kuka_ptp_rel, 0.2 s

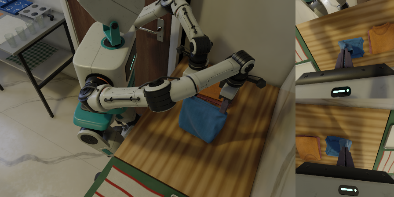R joints 120 17 -114 59 -58 94 62, 562 -145 232, 0 0 -100, -42 -91 0, 2. L joints 128 -6 -108 70 133 -86 41, 425 -79 231, 0 0 -100, 44 90 0, 4. Torso joints 292. Base. Camera 364 -786 1013, -12 63 -77, 98 18 -1

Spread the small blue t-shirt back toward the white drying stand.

R: PTP_REL {A1 1.12, A2 1.36, A3 0.15, A4 0.89, A5 0.12, A6 0.84, A7 0.17}
R: GRIP(1.8)
L: PTP_REL {A1 0.49, A2 -1.30, A3 0.96, A4 -1.92, A5 0.47, A6 -1.42, A7 0.19}
L: GRIP(4.7)
